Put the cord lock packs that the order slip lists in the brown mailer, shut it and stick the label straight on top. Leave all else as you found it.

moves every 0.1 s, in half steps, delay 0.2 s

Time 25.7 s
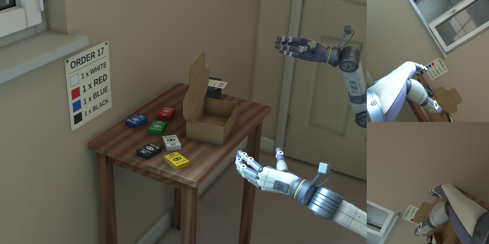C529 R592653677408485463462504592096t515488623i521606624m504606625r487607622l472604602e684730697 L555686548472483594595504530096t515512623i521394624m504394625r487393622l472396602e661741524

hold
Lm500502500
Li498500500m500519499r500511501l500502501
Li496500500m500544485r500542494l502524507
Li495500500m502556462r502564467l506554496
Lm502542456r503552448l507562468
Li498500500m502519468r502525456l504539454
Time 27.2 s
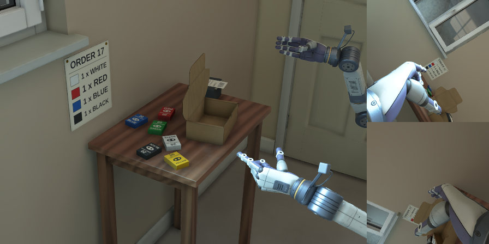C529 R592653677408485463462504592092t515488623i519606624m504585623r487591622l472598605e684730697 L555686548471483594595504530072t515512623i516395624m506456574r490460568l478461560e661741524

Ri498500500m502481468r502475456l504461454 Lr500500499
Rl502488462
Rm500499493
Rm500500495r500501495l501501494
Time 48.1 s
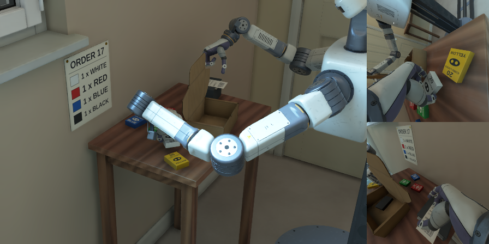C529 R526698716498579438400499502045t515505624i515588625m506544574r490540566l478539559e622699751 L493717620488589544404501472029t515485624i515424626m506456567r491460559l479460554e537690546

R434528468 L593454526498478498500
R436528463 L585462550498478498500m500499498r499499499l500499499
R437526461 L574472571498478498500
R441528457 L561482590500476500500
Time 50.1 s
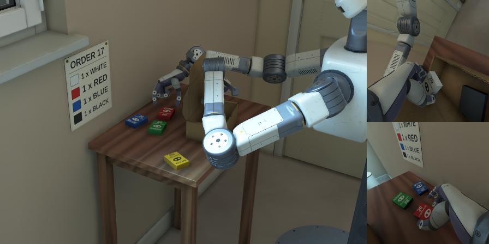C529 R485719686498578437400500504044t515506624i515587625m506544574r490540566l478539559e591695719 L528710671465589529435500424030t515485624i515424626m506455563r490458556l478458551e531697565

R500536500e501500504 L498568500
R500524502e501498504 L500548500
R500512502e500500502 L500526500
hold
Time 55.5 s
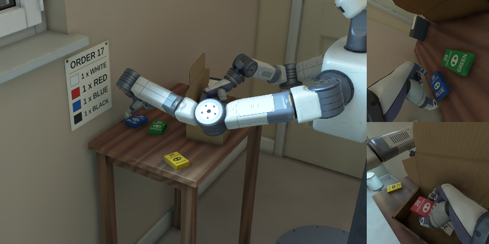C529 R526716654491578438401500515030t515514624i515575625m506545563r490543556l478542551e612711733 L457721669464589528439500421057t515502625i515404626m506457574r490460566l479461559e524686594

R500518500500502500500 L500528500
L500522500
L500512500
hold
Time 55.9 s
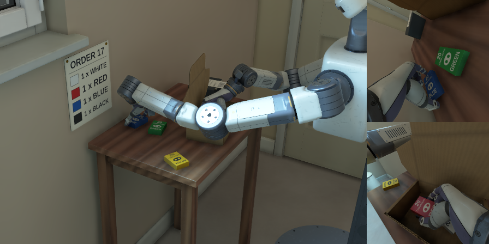C529 R526722654490578438401500516030t515514624i515575625m506545563r490543556l478542551e614714733 L457727669464589528439500421057t515502624i515404626m506457574r490460566l479461559e524688595

L500500500
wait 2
Rt500508499i501493499 Lt500488500i500511500
Rt499500500i500499500
Rt500498500i500502500 Lt500489500i500510500
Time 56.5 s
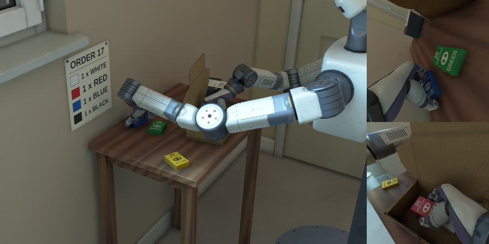C529 R526722654490578438401500516031t515514624i515576625m506545563r490543556l478542551e613714733 L457728669464589528439500421054t515501625i515406626m506457574r490460566l479461559e525688595

Rt500496500i500504500 Lt500501500i500499500
Rt501494500i500508500m500499503r500499502l500499501 Lt500496500i500504500m500500499r500500499l500500499
Ri500507500m500500506r500497504l501497503 Lt501490500i501510500m500500497r500500497l500500497
Rt500499500i500504500m500500506r500499505l500499504 Lt501486500i501514500l501500497
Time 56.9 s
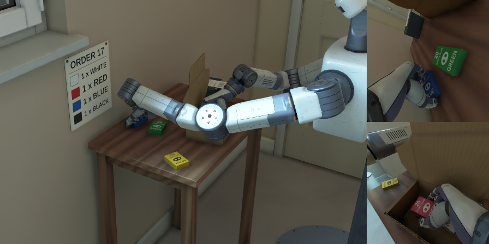C529 R526722654490578438401500516037t515510624i515580625m506545563r490543556l478542551e613714733 L457728669464589528439500421047t515495625i515410626m506457574r490460566l479461559e525688595

Rt500501500m500500506r500499503l500499503 Lm500500497r500500497
R502490502m500499505r500500502l501499506 L503488491t500484499i501515500m500500497r500500497l501499498
R505470507502502500500m500499504r500500502 L508466474502502500500m500500497l500500498
R511448517502504500500m500500503r500500502 L514450449502504500500m500500497r500500497l500500498e496494436
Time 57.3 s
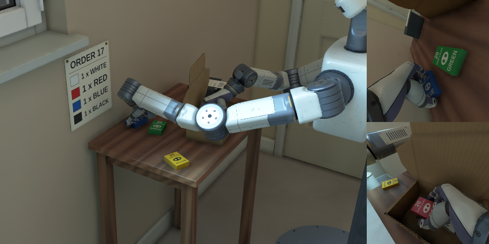C529 R526721654490578438401500516040t515509624i515584625m506544571r490541561l478540556e613713733 L457727668464589528439499421044t515494625i515412626m506457570r490460562l479460556e524688594

R518434526502504502500r500500502 L524450423502506500500m500500497r500500497l500500498
R522432535502506502500m500500501r500500502e501464532 L532460408502508498500
R523432545504508501500r500500502 L537470401502508498500m500500497r500499498l500499498
R526436549504508499500r500500502 L539476401500508498500
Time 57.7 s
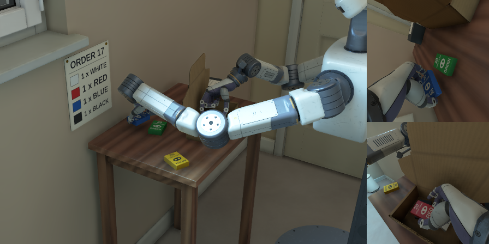C529 R529709659487578439402499520040t515509624i515584625m506544574r490541563l479539559e613708737 L462718654465589530436500423044t515493624i515412626m506457567r491460559l479460553e525688577

R527438555502508500500 L545482400500508498500
R525440557502508502500r500499501 L552486405500508498500t502486500m500499498r499499499l500499499
R523442559502510502500 L557488408500508498500
R519442560502510500500 L566486415498508498500e544484404
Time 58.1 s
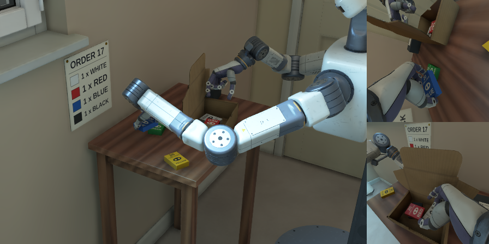C529 R534696670483580442403498526040t515509624i515584625m506543574r490541565l479539559e616701745 L471713634467589532432501427044t515493624i515412626m506456564r490459557l479459552e531689557

R514442561500510500500 L575484425498508498500m500499499r500498499
R506444564500510502500 L586480444497508496500
R501448569500512502500 L597476463497508496500
R491456572498512500500 L600476491497506496500t500485499
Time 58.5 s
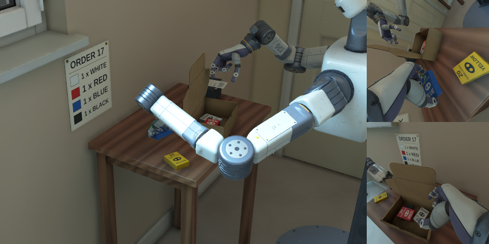C529 R537684683477580444406497533040t515509624i515584625m506543574r490540566l479539559e619695751 L487710618469589532428500431045t516493625i515412626m506455563r490458556l478458551e540685537

R479468576498512500500 L600478519498506498500
R469480576498512500500 L594480544498504498500
R463490577496512501500 L585484564
R461498577496512501500 L573488580502502500500e478516528
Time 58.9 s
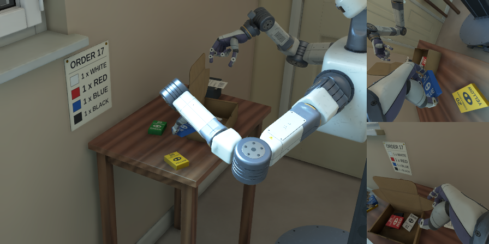C529 R534677698472579445409497541040t515509624i515584625m506543574r490540566l479539559e623690755 L507705620471590532425499434045t516493625i515412626m506455562r490457556l478458551e547680529

R459504577496512501500e509494509 L561492592e465528548
R459508573496512501500e509496507 L547496596
R458510571494512501500 L540502601504500499500
R463510564494512501500 L533508594504500501500
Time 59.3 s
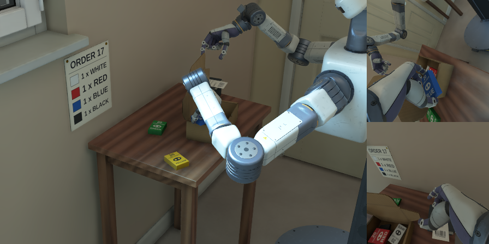C529 R525677714468577445413498549040t515509624i515584625m506543574r490540566l479539559e624689756 L521703638471590532425499434045t516493625i515412626m506455562r490457556l478458551e540685538

R470510553496510501500 L527512581
R479506536496506503500 L517510556502500502500
R490502516 L508506525
hold
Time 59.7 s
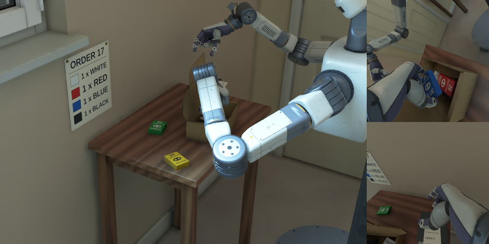C529 R519679725464575445416499554040t515509624i515584625m506543574r490540566l479539559e624690756 L526705655470589534425500434045t516493625i515412626m506455562r490457556l478458551e534692551

hold
hold
L498530500
L498556498
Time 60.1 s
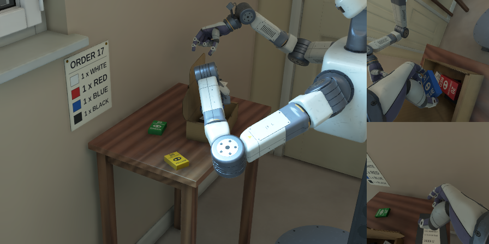C529 R518678725463575444416499554040t515509624i515584625m506543574r490540566l479539559e624690756 L527706655470589534425500434045t516493625i515412626m506455562r490457556l478458551e534692552

L498562498
L498546498
L500526500
L500510500500502500500
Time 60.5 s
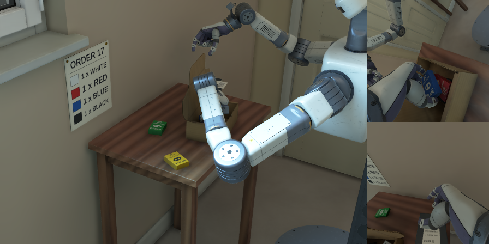C529 R518679725463575445416499554040t515509624i515584625m506543574r490540566l479539559e624690756 L526717655470589534425500434045t516493625i515412626m506455562r490457556l478458551e537696550

hold
L500500500
hold
Lt500493500i500508500
Lt501500500i500501500
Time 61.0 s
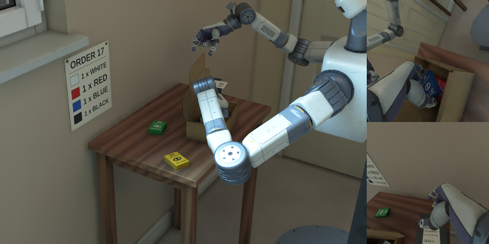C529 R518679725463575445416499554040t515509624i515584625m506543574r490540566l479539559e624690756 L526718655471589534424500435047t515495624i515410625m506455562r490457556l478458551e537696550

Lt500502500i500498500
Lt500504500i500496500
Lt500506500i500494500m500501503r500501502l500501501
Lm500501506r500502504l500501504
Li500498500r500501503l500501503
Lm500500506r500501506l501501505
R509490507504500499500 L500490500m500500506l501501504
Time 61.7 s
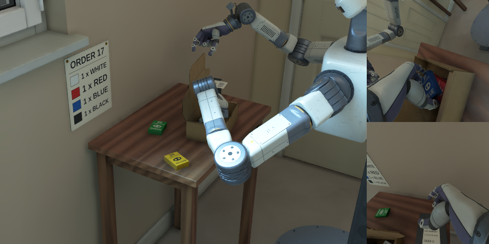C529 R518679725463575445416499554040t515509624i515584625m506543574r490540566l479539559e624690756 L526718655471589535424500435055t515500624i515405626m506456567r490459559l478460554e537696550

R525472516512502498500 L500472500502498500500r500501505l501501504
R541452528516504498500 L500450500502494500500r500500502l500500502
R554438534516504500500 L500436500503488495500m500500501r500500502
R558434535514502502500 L500436500503484493500l500500501
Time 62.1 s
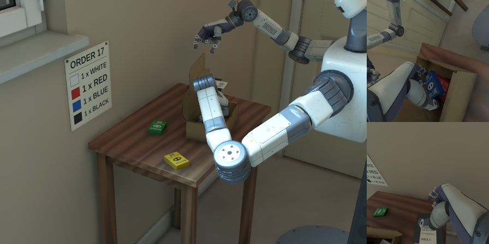C529 R523674729463579450417496555040t515509624i515584625m506543574r490540566l479539559e626686758 L526712655470589535425501433055t515501624i515405626m506456573r490460565l479461559e536694550

R554438534511502504500 L500442500500482490500
R538456524507502503500 L500458500501486492500m500500501
R518480513 L500480500
hold
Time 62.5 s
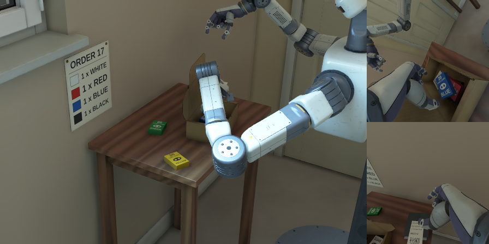C529 R533662736461581457418490556040t515509624i515584625m506543574r490540566l479539559e632680763 L526701655471590533433506426055t515501624i515405626m506456574r490460566l479461560e534691551

hold
R500500498
B499500501
B492500508
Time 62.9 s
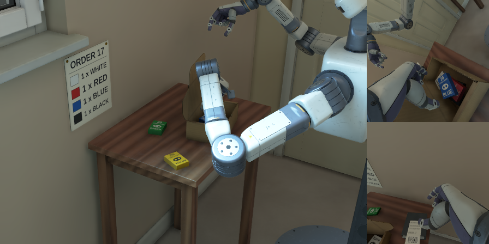C529 R534661736461582457418490556040t515509624i515584625m506543574r490540566l479539559e633680763 L526700655472590533434506425055t515501624i515405626m506456574r490460566l479461560e534691551

R500500500 B479500522
L504498497500500500500 B464500537
B451501549
L505496495 B443504557
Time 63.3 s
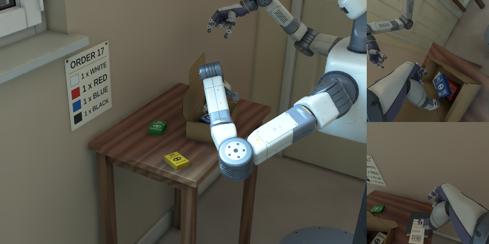C529 R534662726464582455415491551040t515509624i515584625m506543574r490540566l479539559e632680758 L531701645470590531438506421055t515501624i515405626m506456574r490460566l479461560e545691540

B441506559
B444507557
B451509551
B463509539
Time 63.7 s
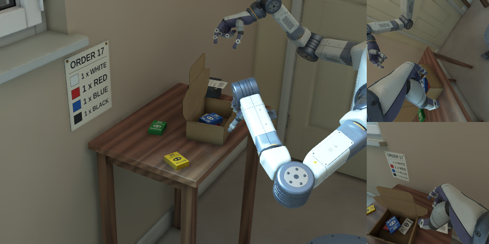C529 R541661690472582450407490536040t515509624i515584625m506543574r490540566l479539559e630680739 L551700610465590525453506412055t515501624i515405626m506456574r490460566l479461560e583691510

B477507525
B492503510
hold
hold
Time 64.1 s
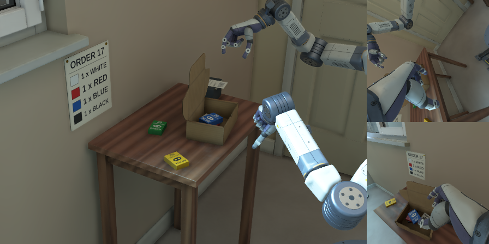C529 R545660672476582448405490528040t515509624i515584625m506543574r490540566l479539559e630680729 L562700593463590523460507409055t515501624i515405626m506456574r490460566l479461560e601691497

hold
hold
hold
hold
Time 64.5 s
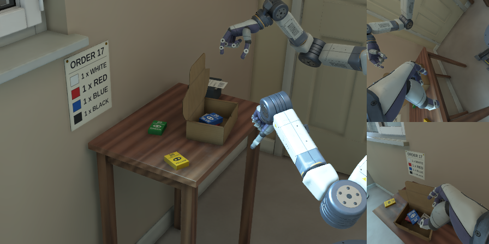C529 R544661674476582448405490529040t515509624i515584625m506543574r490540566l479539559e630680730 L561700594463590522460506409055t515501624i515405626m506456574r490460566l479461560e600691498

Rt500501500i500499500 L498500502500498500500t499499500
R496500499502500500500t500512500i500488500 L491500509504490497500t499488500i500511500
R491498497502500502500 L485500519509480493500t500488500
R486498500504502501500t500511500i500488500 L476500528513472490500t500489500i500510500
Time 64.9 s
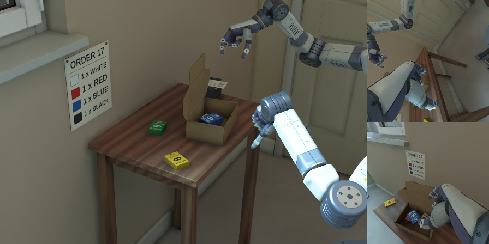C529 R544661674476582448405490529036t515511624i515582625m506543574r490540566l479539559e630680729 L561700595463590522462507408052t515498625i515407626m506456574r490460566l479461560e600691498

R484498500504502501500t500508500 L471500535513468490500t500490500i500511500
R484496499505502503500t500501500i500495500 L469498535514464488500t500490500i500511500
R484496499505500503500t500502500 L469498533514464488500t500491500i500512500
R482496499507502503500i500497500 L470498531514464488500t500491500i500506500
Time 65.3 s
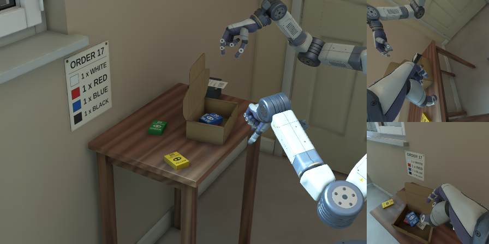C529 R541661674474583450405488529018t515523624i515570626m506543574r490540566l479539559e628679728 L555700602465591522484518403029t515484625i515423626m506456574r490460566l479461560e598693501

R480498499507502503500t501506499i501493499m500500499r500500499l500501499 L471500533514464488500t500498500i500506500
R477498497507502503500t500502500i500497500m500501500r499500500l500501500 L470500531514466486500t500497500
R475496498507502503500t500501500i500501500m500500501r500500501 L470500531516466485500t500498499i500505499
R475496498507502503500m500500501r500500501l500500501 L468500529516466485500t501492498i501509498m500500498r500500498l500500498
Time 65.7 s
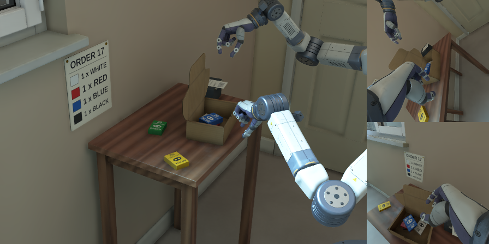C529 R536660674472585455406484529013t515526624i516565625m506543574r490540565l479539559e625677726 L549700608469592523511528405019t515478625i515431626m506456574r490460566l479461560e596696507

R475496498507502503500 L470500527514466484500t500498500i500500499m500501500r500500501l501500500
R475496498507502503500 L470500529512466484500i500498501r500500501
R476496500507502505500 L470500529514464484500i499495501m500500501r500500501l500500501
R475496498507502505500 L472500527514464484500
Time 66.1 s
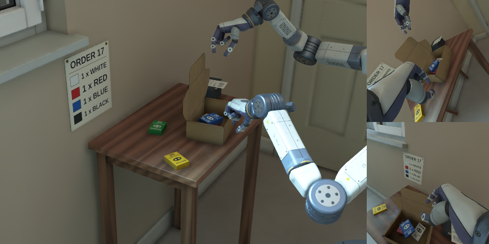C529 R531659673470586459406481530015t515525624i515568625m506544575r490540566l479539560e622675723 L543700614474593525537534414014t515474624i515434625m506457574r490460566l479461559e593700513

R477496497507504503500 L471500525512466484500
R475496498509504503500 L471500525511466482500
R475496498509502503500 L474502526511466482500
R475496498507502503500 L474502526511466482500
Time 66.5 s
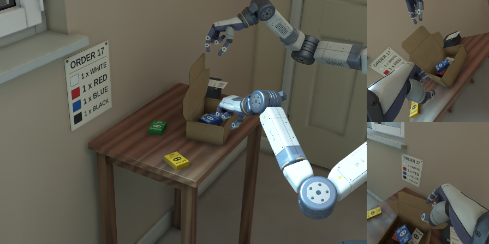C529 R526658673467587464408477531015t515525624i515568625m506544575r490540566l479539560e619674721 L537700620479594528562535429016t515475625i515432625m507456574r490460566l478461560e590703522

R477496497507502505500 L476502526509466482500
R479498497507502503500 L475502524509466482500
R481500497507502503500 L475504524507466483500
R482500499505502503500 L475504524507466481500
